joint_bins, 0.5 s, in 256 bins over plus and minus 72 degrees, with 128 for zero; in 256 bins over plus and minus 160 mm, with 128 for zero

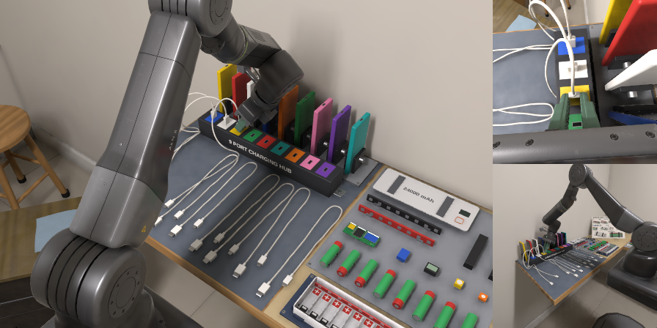R joints -12 58 64 37 56 -98, 652 190 73, 1 52 -86, 100 -1 0, 15. Torso joints 529. Base. Camera -119 -424 836, 58 46 -67, 60 -80 -2

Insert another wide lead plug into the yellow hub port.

128 126 129 128 129 128 58 128 128 128 128
